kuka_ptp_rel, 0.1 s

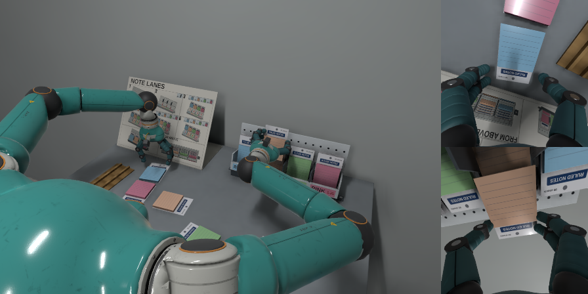R joints 71 52 -64 104 -9 -65 8, 681 -162 177, 99 -1 -13, 2 99 14, 69, tips 0 -44 146, 12 43 147, -12 42 147. L joints 96 59 -87 79 99 -76 -33, 562 251 49, 0 -1 -100, -32 95 -1, 81, tips 0 50 146, 12 -49 147, -12 -49 147. Torso joints 464. Base. Camera -161 -363 690, 76 36 -54, 43 -90 -1

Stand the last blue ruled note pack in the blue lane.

R: PTP_REL {A1 -1.24, A2 -0.52, A3 -0.24, A4 -0.42, A5 -3.63, A6 0.23, A7 1.36}
R: GRIP(54.4)
L: PTP_REL {A1 -0.31, A2 -0.07, A3 -0.03, A4 0.01, A5 -0.19, A6 0.28, A7 0.02}
L: GRIP(81.5)
